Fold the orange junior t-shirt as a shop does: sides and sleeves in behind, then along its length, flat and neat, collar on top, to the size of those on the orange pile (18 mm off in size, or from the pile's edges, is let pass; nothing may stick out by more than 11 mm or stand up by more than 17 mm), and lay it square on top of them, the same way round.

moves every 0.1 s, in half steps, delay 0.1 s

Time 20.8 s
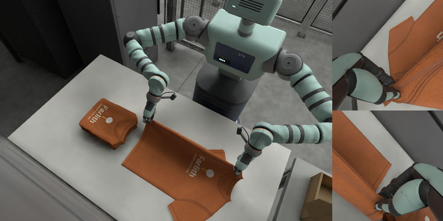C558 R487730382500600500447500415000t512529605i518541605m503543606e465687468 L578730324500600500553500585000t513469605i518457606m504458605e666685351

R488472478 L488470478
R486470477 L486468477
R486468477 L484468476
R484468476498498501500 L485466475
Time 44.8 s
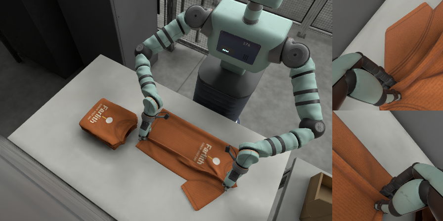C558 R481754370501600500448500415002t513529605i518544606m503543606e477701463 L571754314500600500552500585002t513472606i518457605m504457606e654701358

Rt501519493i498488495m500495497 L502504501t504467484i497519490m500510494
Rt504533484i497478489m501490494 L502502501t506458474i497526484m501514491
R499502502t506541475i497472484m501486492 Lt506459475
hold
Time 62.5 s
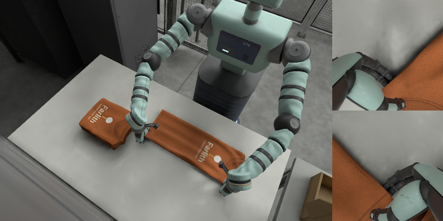C558 R482751373534577554459563434033t512516605i518562605m504561605e488690438 L572751315533577554541437566033t513484604i518438605m504440604e622690355

L501500502m500492501
R501498502m500505500
R501496502m500505501 L501498502
R500496500 Li501498501m500492502
R498494499 L500496500i500500501
R498494499 L500494500
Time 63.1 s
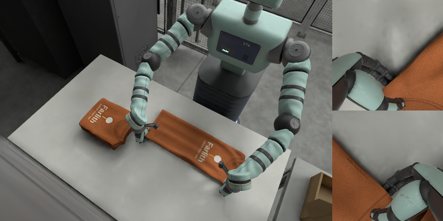C558 R482751373534577554459563434034t512516605i518563606m504563605e488690438 L572751315533577554541437566034t513484604i518437605m504438605e622690355

R499492498 L498494499i500501500
R499492498 L499494498i500501499
R499490498m500499500 L499492498
R499488498498500501500m500497500 L499488498498500501500m499498500
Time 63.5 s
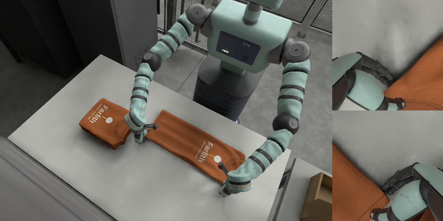C558 R481750372534577554459564435035t512516605i518563606m504566606e489689437 L572750314533577554541436565036t513484604i518438606m504434606e620689355

R499486498495500503500 L499484498495500503500m500502499
R499480498492500506500 L499480498490500505500m500505499
R499476498487500509500 L498476499487500509500
R499472498483500509500 L501472498485500510500m500503500
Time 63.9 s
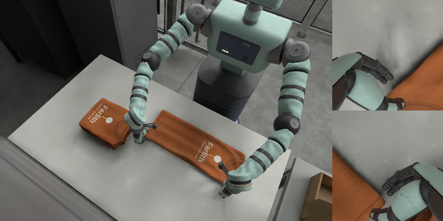C558 R480748371532580551458560432034t512516605i518563606m504563606e487688437 L571748312532580551542440568035t513484604i518438605m503434605e622688354

R500466500480500511500 L502466501482500511500
R501462504480500513500 L503462503477500514500
R502460507477500514500 L503460505477500514500
R506460508478500512500 L504460507481500513500
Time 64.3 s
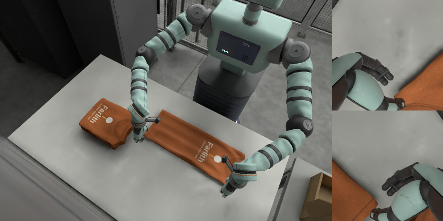C558 R480741370524589539453546425034t512516605i518563606m504563606e481687445 L570741311524589538547455576034t513484604i518438605m503437605e634687352

R506468508485500508500 L504468507487500509500
L503484505494500505500
hold
hold
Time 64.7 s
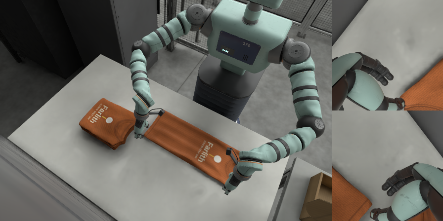C558 R480736371517594529450533420034t512516605i518563606m504563606e476685451 L571736312518594529550466580034t513484604i518438605m503437605e642686351

hold
hold
R508492500496494499500t500497500i500502500m500502500 L499492512499506502500t500503500i500496500m500497500
R516490496494486498500t500492500i500508500m500508500 L495490524498512506500t500509500i500491500m500491500
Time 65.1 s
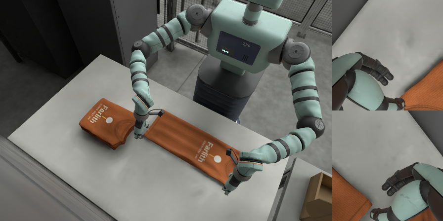C558 R480736370518594529450534420034t512516605i518563606m504563606e476685451 L571736312518594529550466580034t513484604i518438605m503437605e642686351

R521490494494482498500t500489500i500510500m500511500 L491490529500518508500t500511500i500489500m500490500
R525488493493482496500 L491490531500520508500
R528488491491480495500 L490488533500520508500
R528488491490476497500 L489486536500522508500i500499500
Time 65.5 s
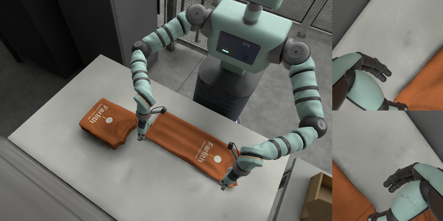C558 R485734368516595526463530412054t512506605i518573606m504573606e476687452 L568734318516595526563470572054t513494604i518427605m503427605e646687352

R529486492490474497500 L488486540500526508500
R532486491491474495500 L486486542499526510500
R534486489491472495500 L485484544499528510500
R534486489490470497500 L485486544499530510500
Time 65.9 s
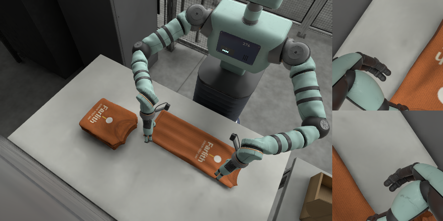C558 R491732366514596523479525405056t512505605i518573606m504574606e477688451 L566732325514596522576475560056t513495604i518426605m503427605e648688352

R537484488490470497500 L484486545499530510500
R537484488490470497500 L484484547499530510500
R537484488490468497500 L485484550499532510500
R539484489490468497500 L485484550499532510500
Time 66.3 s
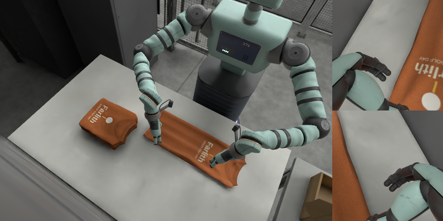C558 R498729363511598519502518402056t512505605i518573606m504574606e479689450 L562729335512598518589482541056t513495604i518426605m503427605e649690353

R539484487490468497500 L483482549497532510500
R539482487490466497500 L481482549497534510500
R539484487490466499500 L483484549498534508500
R537484488490468499500 L483484549498532508500
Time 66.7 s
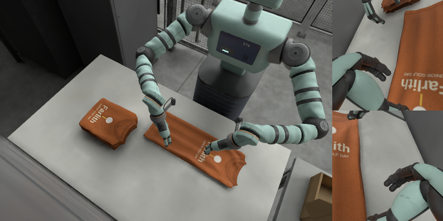C558 R508726359508599513531510405056t512505605i518573606m504574606e482690445 L558726347508599513598490514056t513495604i518426605m503427605e649692354

R537484488492468500500 L483484549498532508500
R537484488492468500500 L484484547496532507500
R537484488492470500500 L484484545496530507500
R536484490491470502500 L484484545496530505500
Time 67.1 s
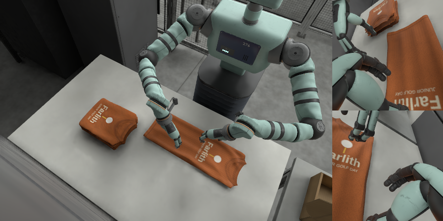C558 R515723356506599509551505414056t512505605i518573606m504574606e485691441 L554723356506599509600495493056t513495604i518426605m503427605e646693354

R534486489493470502500 L484486545496530505500
R533486489493472502500 L486486542496528505500
R530486490493474502500 L488486540496526505500
R529486492496476501500 L489488538497526503500
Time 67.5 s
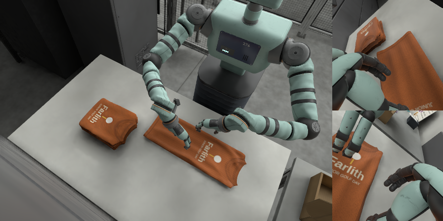C558 R523720352503600504571501429056t512505605i518573606m504574606e491690435 L550720366503600504595499469056t513495604i518426605m503427605e641693354

R527486493496478501500 L490488535497524503500
R525488495495478503500 L488488532497520503500
R521490494495480503500 L489490530497518503500
R518492495498484501500 L493490525498516501500
